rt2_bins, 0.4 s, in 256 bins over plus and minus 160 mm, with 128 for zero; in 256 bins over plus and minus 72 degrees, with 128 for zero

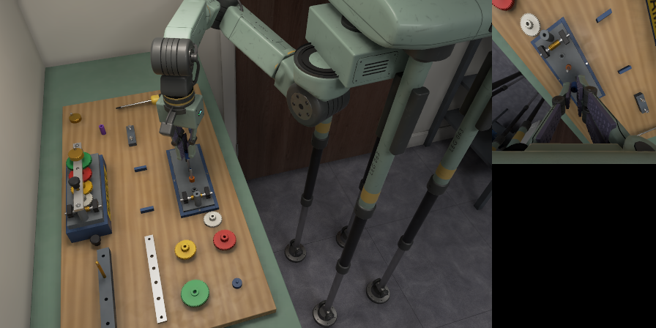R 546 -2 114, 0 1 -100, 83 -56 -1, 9. Base. Camera 634 658 791, -22 -63 -74, -95 33 1

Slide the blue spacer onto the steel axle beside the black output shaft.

0 129 124 126 128 128 129 255 128 128 128
